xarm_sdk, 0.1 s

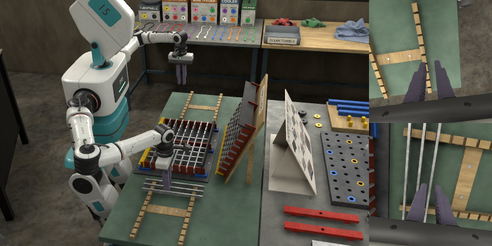R 395 -308 56, 0 0 -100, -8 -100 0, 17. L 350 421 162, 0 0 -100, -100 7 0, 18. Base. Camera 643 -1403 1082, -13 83 -54, 99 14 -2
right.set_servo_cartesian([395.2, -308.2, 56.1, 179.9, -0.2, -4.3])
right.set_gripper_position(115)
left.set_servo_cartesian([350.2, 420.6, 161.7, -179.9, 0.1, -94.3])
left.set_gripper_position(119)
base.move(0.0, 0.0, 0.0)

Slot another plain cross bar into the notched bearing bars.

right.set_servo_cartesian([395.2, -308.2, 51.1, 179.9, -0.2, -4.4])
left.set_servo_cartesian([350.2, 420.5, 161.7, -179.9, 0.3, -94.3])
